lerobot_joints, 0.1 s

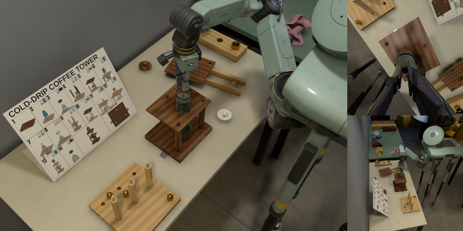R joints 46 112 -59 120 -54 103 23, 537 126 299, -1 1 -100, 87 -49 -1, 10. Torso joints 611. Base. Camera 41 770 1156, 40 -48 -78, -76 -65 0
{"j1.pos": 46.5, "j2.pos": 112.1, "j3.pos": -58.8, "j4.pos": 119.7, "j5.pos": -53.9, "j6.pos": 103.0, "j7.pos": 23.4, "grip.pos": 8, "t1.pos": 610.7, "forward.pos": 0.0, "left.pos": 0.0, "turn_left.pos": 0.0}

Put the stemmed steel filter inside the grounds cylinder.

{"j1.pos": 46.6, "j2.pos": 111.7, "j3.pos": -59.2, "j4.pos": 120.3, "j5.pos": -54.3, "j6.pos": 102.5, "j7.pos": 23.5, "grip.pos": 0, "t1.pos": 610.7, "forward.pos": 0.1, "left.pos": 0.0, "turn_left.pos": 0.0}
